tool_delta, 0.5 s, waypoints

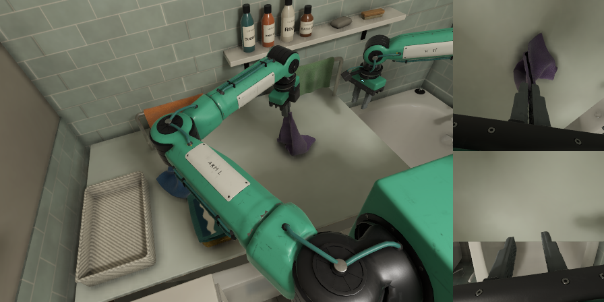R 417 665 783, 0 100 1, -45 -1 89, 36. L 127 594 687, 10 99 12, 61 -16 77, 4. Base. Camera 820, -10 74 67, 99 13 0

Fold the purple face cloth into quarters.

R500500500 L499435538496500500496 B500500500
